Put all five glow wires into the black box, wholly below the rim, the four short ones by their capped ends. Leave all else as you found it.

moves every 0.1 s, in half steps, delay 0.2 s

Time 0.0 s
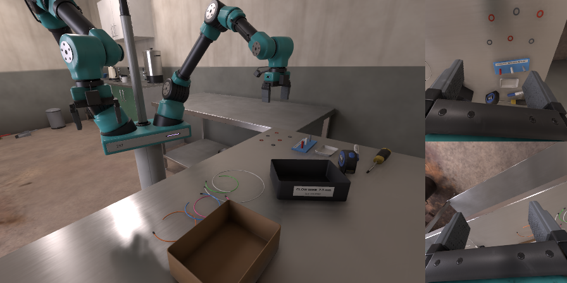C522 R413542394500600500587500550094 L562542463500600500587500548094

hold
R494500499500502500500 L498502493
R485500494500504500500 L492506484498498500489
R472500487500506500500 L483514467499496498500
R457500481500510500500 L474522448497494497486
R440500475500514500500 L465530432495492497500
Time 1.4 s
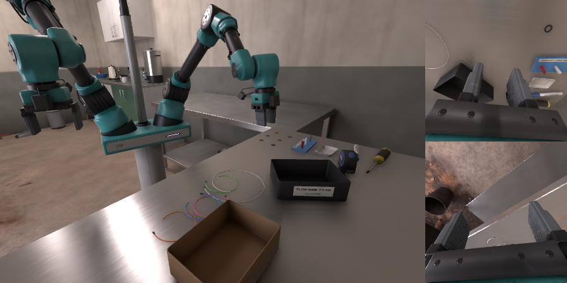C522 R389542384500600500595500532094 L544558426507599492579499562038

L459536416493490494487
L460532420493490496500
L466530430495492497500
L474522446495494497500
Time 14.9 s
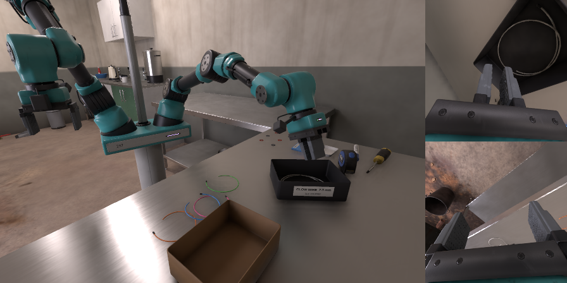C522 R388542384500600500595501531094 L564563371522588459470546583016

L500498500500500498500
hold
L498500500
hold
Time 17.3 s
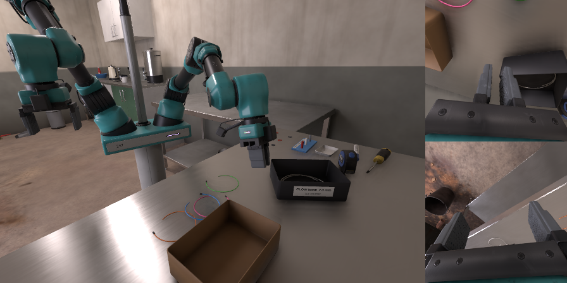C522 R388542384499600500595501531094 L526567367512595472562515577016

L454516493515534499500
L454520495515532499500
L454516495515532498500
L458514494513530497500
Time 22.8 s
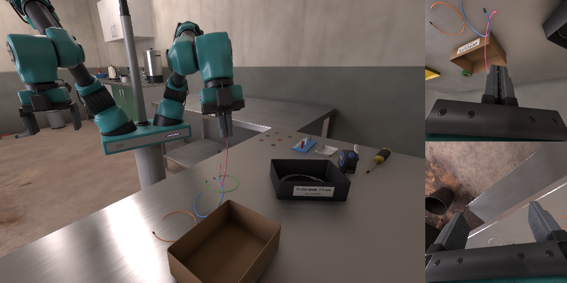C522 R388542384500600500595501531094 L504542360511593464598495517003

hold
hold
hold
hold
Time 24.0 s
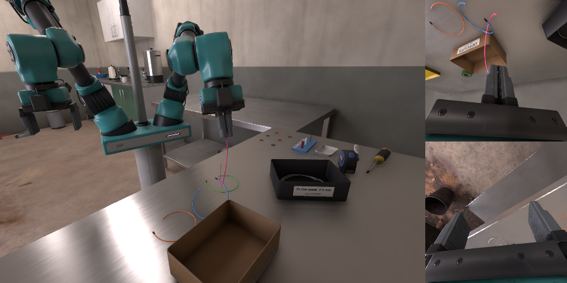C522 R388542384500600500595501531094 L504542360511593464598495517003

hold
hold
hold
hold
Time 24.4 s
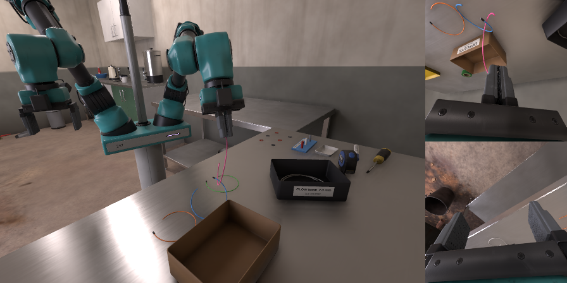C522 R388542384500600500595501531094 L504542360511593464598495517003

hold
hold
hold
hold
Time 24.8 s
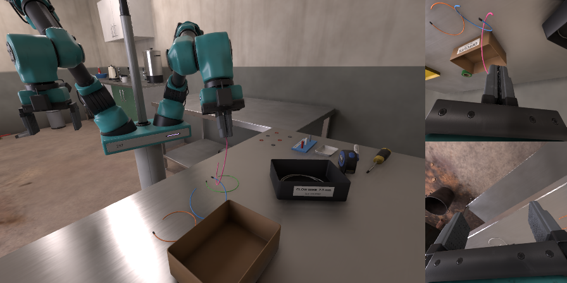C522 R388542384500600500595501531094 L504542360511593464598495517003

hold
hold
L500506502
L499514506
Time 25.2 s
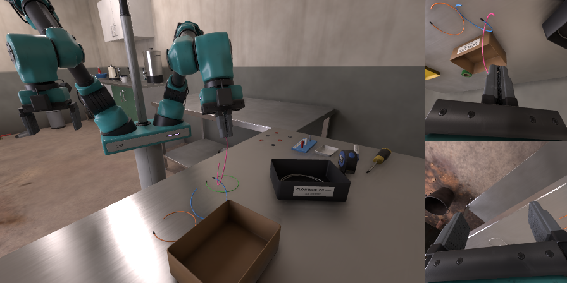C522 R388542384500600500595501531094 L504542360511593464598495517003

L498528510
L497538514
L492544515
L488542516
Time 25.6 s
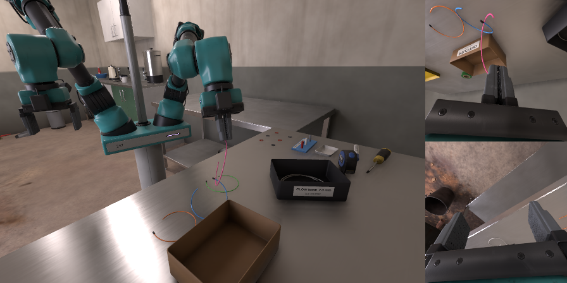C522 R388542384500600500595501531094 L503546361511593464598495516003

L478534513
L470522511
L463512509
L465506508
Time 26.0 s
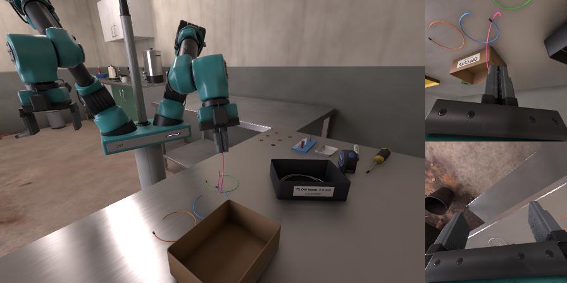C522 R388542384500600500595501531094 L501554364511593464598495517003

L474502504
L483502502
hold
hold
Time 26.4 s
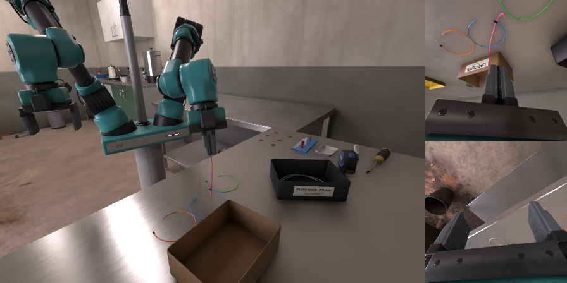C522 R388542384500600500595501531094 L494556366511593464598495517003

hold
hold
hold
hold
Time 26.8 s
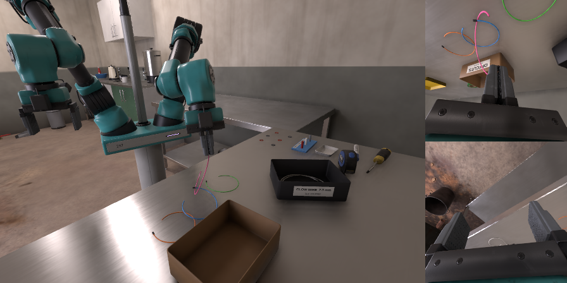C522 R388542384500600500595501531094 L493556366511593464598495517003

hold
hold
hold
L500504502496500499500
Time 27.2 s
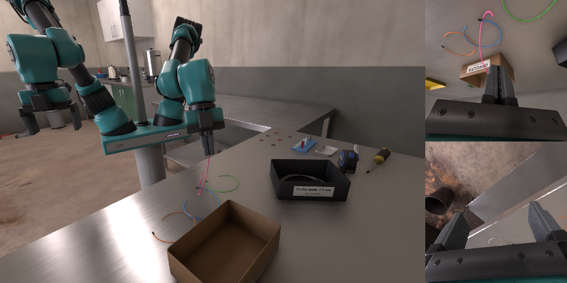C522 R388542384500600500595501531094 L493556366511593464598495517003

L501510502490500498500
L507520506484500496500
L509528506478500497500
L511526507478500497500
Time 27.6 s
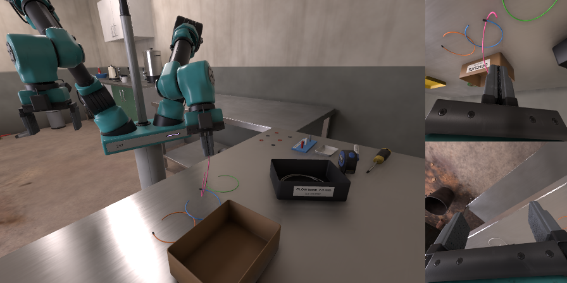C522 R388542384500600500595501531094 L493557366512592462598494517003

L511522505482500498500
L514518503484500498500
L511520505484500498500
L514518503484500498500
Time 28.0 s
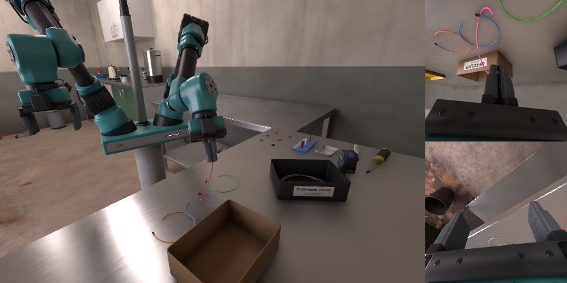C522 R388542384500600500595500531094 L495563368515584448598494518003

L516518502486502499500
L518516502488502499500
L518516502485500501500
L522520495485500501500
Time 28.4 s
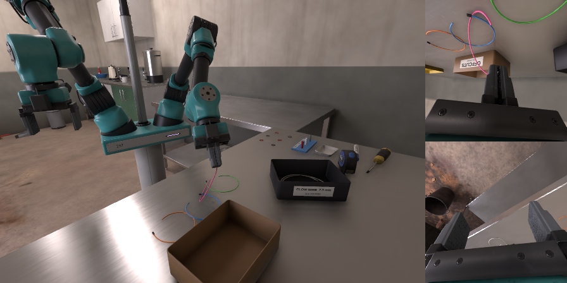C522 R388542384500600500595500531094 L498567368516578439598494518003

L526524488486502499500
L524522479490502498500
L521516472494500499500
L516512469
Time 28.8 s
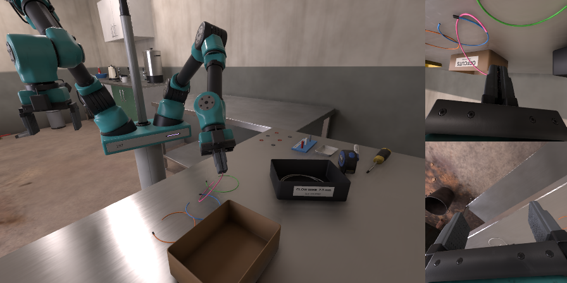C522 R388542384500600500595500531094 L502570368516572433598495519003

L513512472
L507508479
L503504486
hold
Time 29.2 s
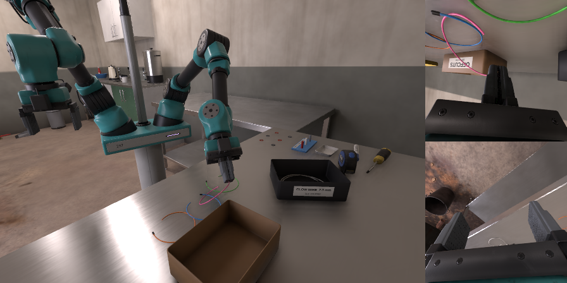C522 R388542384499600500595501531094 L506575361516570430598495518003

hold
hold
hold
L500504498504498501500
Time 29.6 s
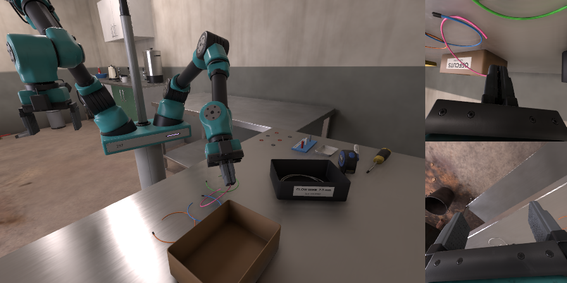C522 R388542384499600500595501531094 L506575360517569430598495519003

L501506496508496502500
L499510496510494502500
L499512498512492501500
L499516498514490501500
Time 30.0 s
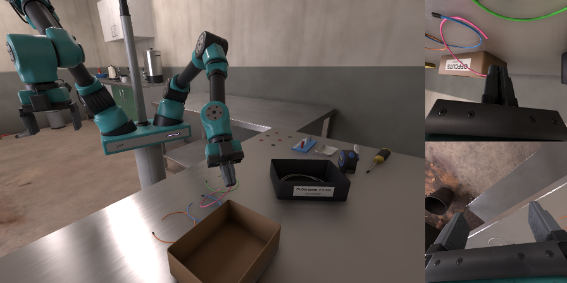C522 R388542384499600500595501531094 L506576359517572432598496520003

L495516495516486504500
L492516492517484504500
L484514490517478504500
L481510487516472504500
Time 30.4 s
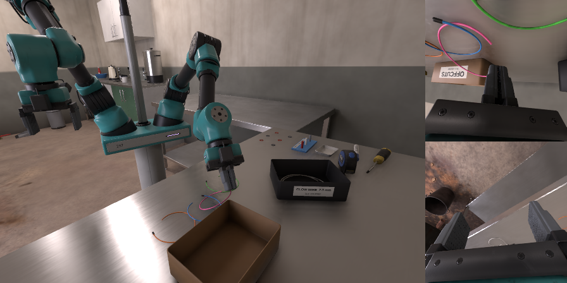C522 R388542384499600500595501531094 L506579358519578441596496526003

L479508485512472503500
L481504485508474502500
L484502488504480501500
L489502493504486501500
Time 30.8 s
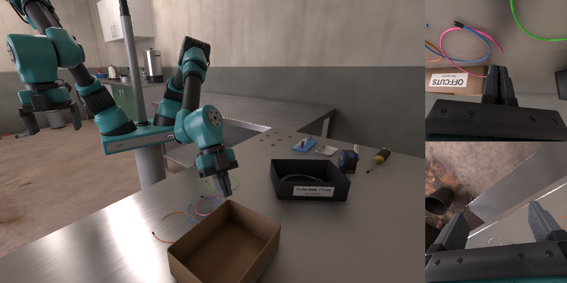C522 R388542384499600500595501531094 L502582356526585454590496543003

hold
hold
hold
hold
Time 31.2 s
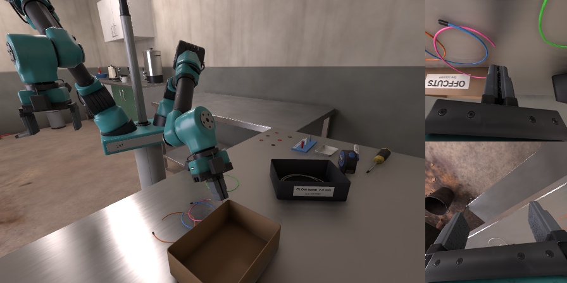C522 R388542384499600500595501531094 L500582354530586459585495552003

hold
L498494500501498502500
L498488500505498505500
L495480503507496512500
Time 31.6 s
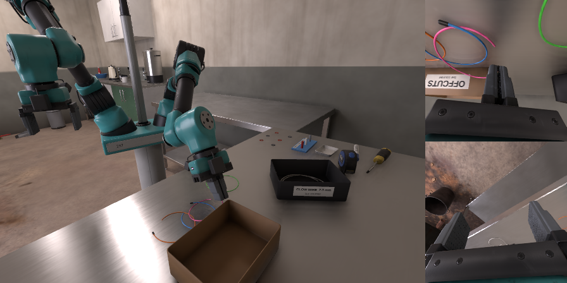C522 R388542384500600500595501531094 L500582354530586459585495552003

L493472504510494519500
L490462506513492524500
L486458507514490526500
L480452507513490524500
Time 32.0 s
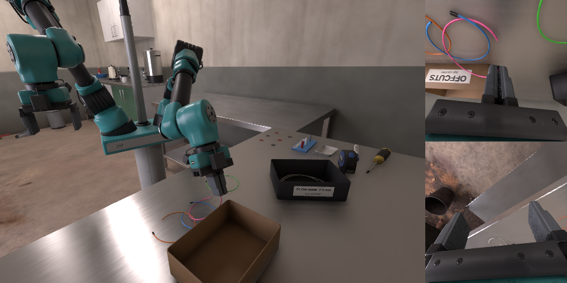C522 R388542384499600500595501531094 L499578355523591464584500555003

L477450509510490519500
L473448510507488514500
L470450511503486511500
L470454511501486506500
